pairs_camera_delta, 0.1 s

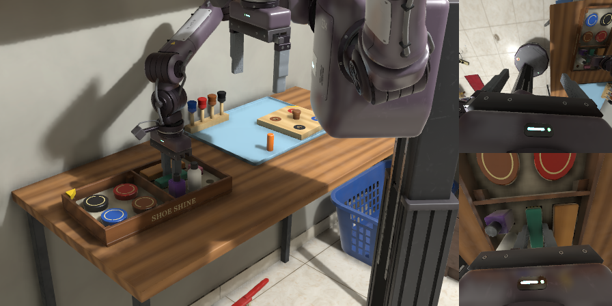R -146 59 1431, -2 90 45, -67 -34 66, 28. L 48 -135 981, -1 89 45, -56 -37 74, 110. Base. Camera 734, 1 -90 -44

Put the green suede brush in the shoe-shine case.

R: position x=+0 y=+1 z=+0 rotation rx=+0.0 ry=+0.0 rz=-0.2 grip=+15 | L: position x=+0 y=+0 z=+0 | base forward=+0 left=+0 turn_left=+0.0
